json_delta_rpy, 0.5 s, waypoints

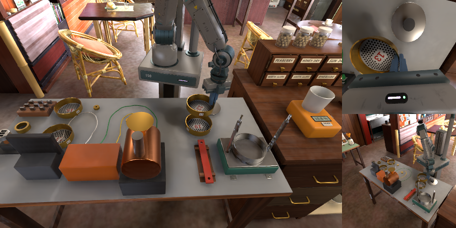R 358 296 115, 0 -1 -100, -49 87 0, 2. Base. Camera 1046 225 659, -71 -12 -69, -20 98 3

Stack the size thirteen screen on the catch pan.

{"arm": {"position": {"x": 10.7, "y": 33.7, "z": 13.1}, "rotation": {"roll": -0.2, "pitch": -0.1, "yaw": 22.1}, "grip": 0.00}}
